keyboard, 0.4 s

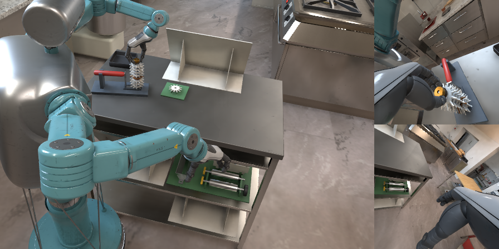R 117 708 601, 0 100 0, 88 0 47, 96, tips 15 -12 123, 21 106 124, 4 106 125. L -169 728 1267, 1 100 0, 94 0 33, 19, tips 15 -30 124, 24 -64 125, 6 -64 124. Base. Camera 904, 6 66 75, 100 -9 0

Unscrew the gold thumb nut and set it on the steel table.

L> w1 q47 x15 thumb 1 -3 -1 index -1 3 0 middle 0 1 0
